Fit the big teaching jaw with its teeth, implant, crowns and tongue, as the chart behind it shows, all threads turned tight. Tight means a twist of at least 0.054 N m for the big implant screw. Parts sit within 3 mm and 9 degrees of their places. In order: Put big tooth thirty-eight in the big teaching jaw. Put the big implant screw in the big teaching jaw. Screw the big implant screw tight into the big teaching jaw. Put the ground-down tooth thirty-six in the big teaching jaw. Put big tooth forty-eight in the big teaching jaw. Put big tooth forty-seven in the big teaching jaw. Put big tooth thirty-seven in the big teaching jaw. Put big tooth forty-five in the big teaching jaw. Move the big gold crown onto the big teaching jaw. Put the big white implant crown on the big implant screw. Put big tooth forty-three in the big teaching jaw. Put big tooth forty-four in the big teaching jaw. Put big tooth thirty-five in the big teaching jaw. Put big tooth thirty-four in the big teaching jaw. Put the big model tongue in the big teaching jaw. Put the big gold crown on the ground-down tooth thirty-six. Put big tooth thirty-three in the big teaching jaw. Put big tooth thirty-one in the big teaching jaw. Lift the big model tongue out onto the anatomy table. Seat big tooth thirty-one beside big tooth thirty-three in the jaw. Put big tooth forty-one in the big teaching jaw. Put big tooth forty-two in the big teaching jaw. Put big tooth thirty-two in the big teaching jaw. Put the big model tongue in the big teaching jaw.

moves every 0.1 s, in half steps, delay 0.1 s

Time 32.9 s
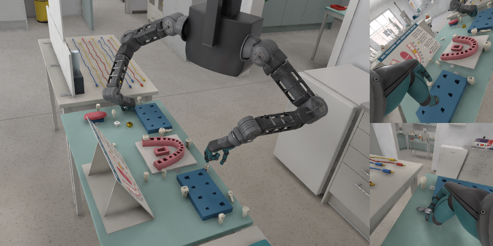C533 R440767677485590540593499535005t516530624i516557626m506544572r490540564e441677718 L551727527498600500600502491028t515483624i515423625m506456574r490460566e655679564

Rm500500497r500500497
Rm500500497r500500497
Rm500500497r500500497
hold
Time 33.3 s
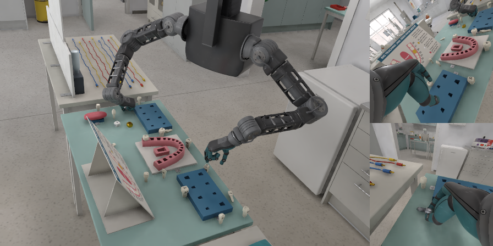C533 R440767677485590540593499535005t516531624i516557625m507544568r490540560e441677718 L551727527498600500600502491028t515483624i515423625m506456574r490460566e655679564

R501498502m500500497r500501497
R500488500
R500474500t501510497i501491497m500500497r500501498
R501450497t501507498i501494498r500501499
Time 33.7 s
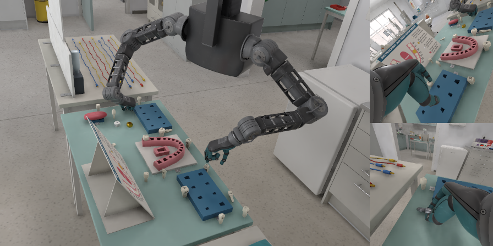C533 R440764677485590540593499536005t515531624i516557625m507544565r490541557e440676719 L551727527498600500600502491028t515483624i515423625m506456574r490460566e655679564

R503430492497500499500t501506499i501495499r500501500
R514426475491502496500m500500501r500500501
R528434452483504493500i501493498r500500502
R544454431475504490500t501508498i501491497r500500501
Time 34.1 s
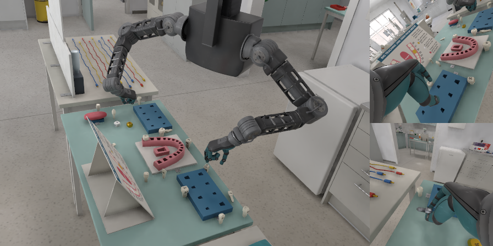C533 R443750672488593534594500535005t515531624i516558626m507544565r490542558e437667721 L551727527498600500600502491028t515483624i515423625m506456574r490460566e655679564

R554472412469504487500t501509498i501490497m500501499r500501500
R563484399463504485500t501508498i501492498r500501499e514542488
R568488390459504485500t500507498i501494498e521554483
R570488386459506485500i501492497
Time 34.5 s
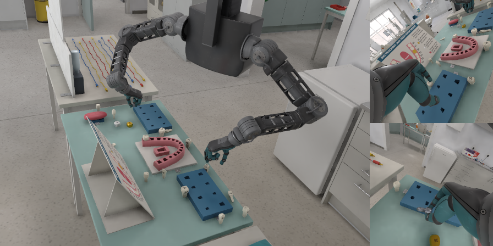C533 R457745650498600509595499532005t516531624i516558626m507545564r490543557e439674719 L551727527498600500600502491028t515483624i515423625m506456574r490460566e655679564

R570488386460506487500t501509498i502491497r500500499
R570488386458506488500t501510497i502490496m500500499
R571490388456504489500t501511497i502489496
R571490388456504489500t501512497i501488496
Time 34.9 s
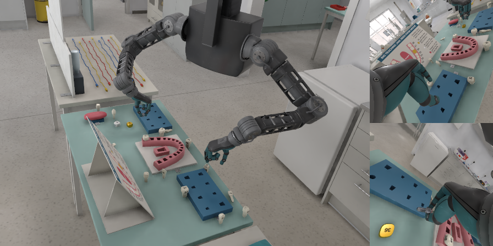C533 R470743628506598483596499529005t516531624i516558626m507545564r490543556e443683714 L551727527498600500600502491028t515483624i515423625m506456574r490460566e655679564

R573492387456506489500m500500499r500500499
R573492387456506489500e547562460
R571492388455504491500e552560456
R570492386455504491500
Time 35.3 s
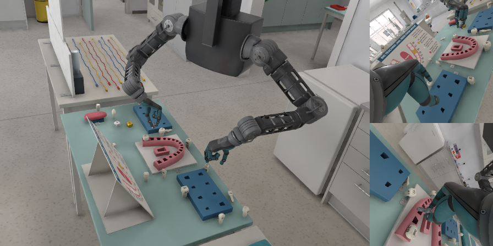C533 R488740600514586450597500526005t516532624i516558626m507545563r490543556e454699703 L551727527498600500600502491028t515483624i515423625m506456574r490460566e655679564

R570494386455506491500
R568498394459506494500
R562502406462504495500
R551512423469504496500
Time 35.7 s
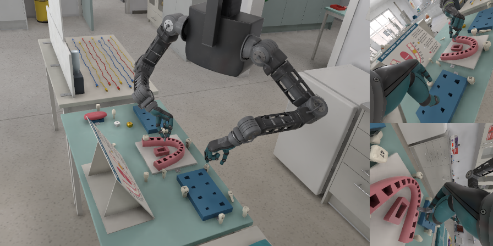C533 R502738576516566427598501522005t516532624i516558626m507545563r490543556e465708692 L551727527498600500600502491028t515483624i515423625m506456574r490460566e655679564

R537524441477504498500
R521536467487502500500
R509542487493500499500
R502534499t501509497i502490496
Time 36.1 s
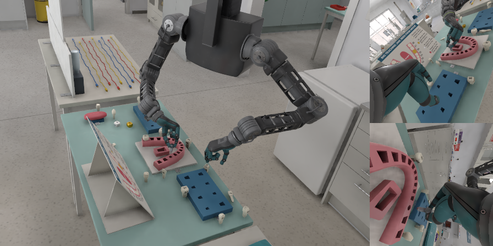C533 R508743568515557420598502520005t516532624i516558626m507545563r490543556e470711688 L551727527498600500600502491028t515483624i515423625m506456574r490460566e655679564

R501522502t500506498i501493498
R500510500t501505498i501495498m500500502r500500502
Rm500499503r500499503
hold
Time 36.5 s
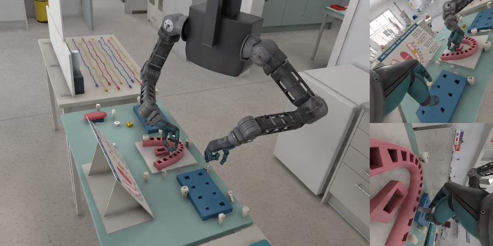C533 R508747568516557419598502520006t516531624i516558626m507545564r490543557e471712688 L551727527498600500600502491028t515483624i515423625m506456574r490460566e655679564

Rt500505499m500499502
hold
R500504500
R499508498501500502500
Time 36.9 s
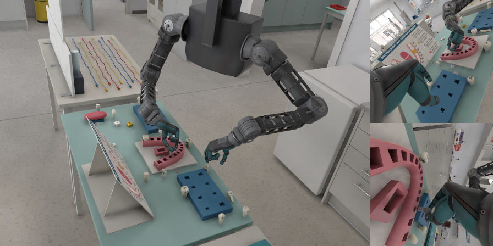C533 R508747568516557419598502520005t516531624i516558625m507544566r490542558e471712688 L551727527498600500600502491028t515483624i515423625m506456574r490460566e655679564

R499510498
R500510500
R501512502
R501512502
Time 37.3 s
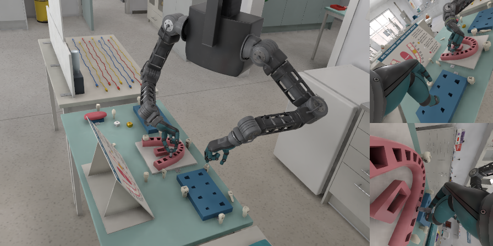C533 R507749567515557419598503520005t516531624i516558625m507544566r490542558e472712687 L551727527498600500600502491028t515483624i515423625m506456574r490460566e655679564

R500510500
R500510500
R500510500
R500510500
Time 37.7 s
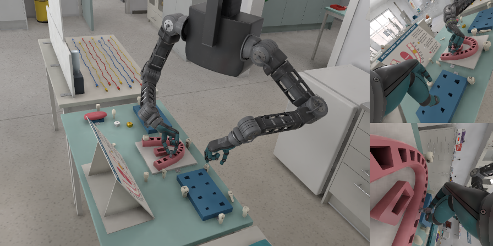C533 R507751567515557419598503520005t515531624i516558625m507544566r490542558e472712687 L551727527498600500600502491028t515483624i515423625m506456574r490460566e655679564

R500510500
R500512500e509504500
R501512502
R501512502
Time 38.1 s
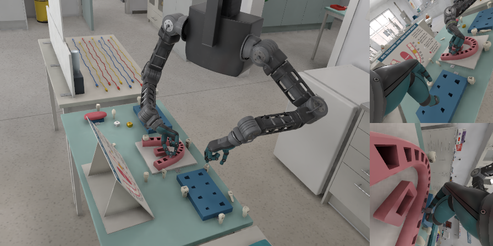C533 R507754567515557419598503520006t515529624i516558625m507544566r490542558e474713687 L551727527498600500600502491028t515483624i515423625m506456574r490460566e655680564

R501500502t502509498i501494499
Rt502510498m500501499
Rr500500499
Rm500501498
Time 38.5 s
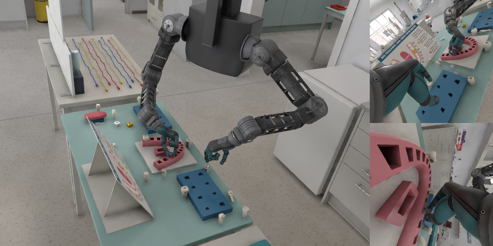C533 R507754567515557419598503520006t515530625i516558626m507545565r490542558e473713687 L551727527498600500600502491028t515483624i515423625m506456574r490460566e655680564

Rr500501499
hold
Rt502509498
Rt500504499i500497499
Rt500499500i500501500r500499500
Rt500497500i500503500
Rt500496500i499505500
Rt500495500i499510500m500499503r500499503
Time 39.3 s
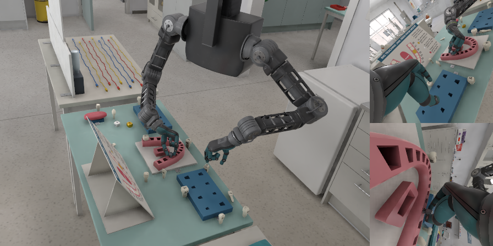C533 R507754567515557419598503520010t515527625i516559626m507545564r490542557e473713687 L551727527498600500600502491028t515483624i515423625m506456574r490460566e655680564

R500500500i499507500m500498504r500499505
Rt500501500m500500503r500499506
Rt500503500m500498504r500499505
R500498500505500502500m499498504
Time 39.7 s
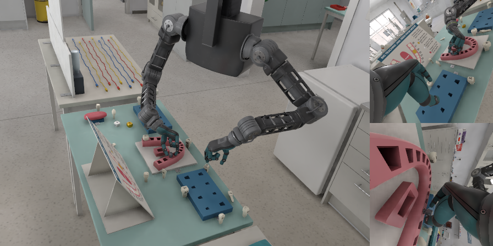C533 R507754567515557419598503520015t515525625i515567626m507543568r490540564e473713687 L551727527498600500600502491028t515483624i515423625m506456574r490460566e655680564

R501496497514500502500m499499504r500500502
R502494495529500503500
R501492493543500505500r500500501
R500490491552500510500m500501502
